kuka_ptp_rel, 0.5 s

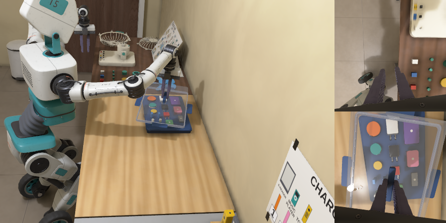R joints 104 40 -86 65 -85 107 -23, 557 -312 161, -1 0 -100, 76 -65 -1, 15. L joints 136 71 -118 103 -73 102 102, 400 400 162, 1 0 -100, 95 -31 0, 26. Torso joints 208. Base. Camera -403 -1572 1091, 52 66 -55, 82 -56 10

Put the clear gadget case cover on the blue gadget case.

R: PTP_REL {A1 -4.61, A2 -8.04, A3 -1.08, A4 -9.16, A5 -2.58, A6 -5.20, A7 -14.12}
R: GRIP(7.2)
